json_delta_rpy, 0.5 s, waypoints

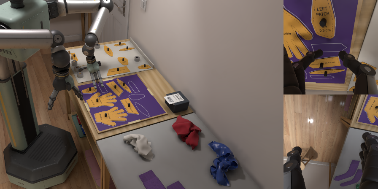R 491 -303 338, -1 0 -100, 50 87 0, 126, tips 0 -75 145, 23 74 147, 0 74 147, -23 74 147. L 394 219 81, 19 9 -98, -59 81 -4, 33, tips 0 27 145, 23 -98 133, 0 -25 147, -23 -101 131. Base. Camera 1064 -1123 1197, -19 75 -63, 94 32 10

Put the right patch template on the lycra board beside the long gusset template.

{"right": {"position": {"x": 0.1, "y": 1.7, "z": 0.9}, "rotation": {"roll": -0.1, "pitch": 0.0, "yaw": 0.0}}, "left": {"position": {"x": 93.2, "y": 177.4, "z": 2.4}, "rotation": {"roll": -1.0, "pitch": 1.3, "yaw": 17.9}, "thumb": {"thumb_x": 0.0, "thumb_y": 0.9, "thumb_z": -0.1}, "index": {"index_x": 0.0, "index_y": -2.7, "index_z": -2.7}, "middle": {"middle_x": 0.0, "middle_y": 0.0, "middle_z": -0.1}, "ring": {"ring_x": 0.0, "ring_y": -2.1, "ring_z": -1.7}}}
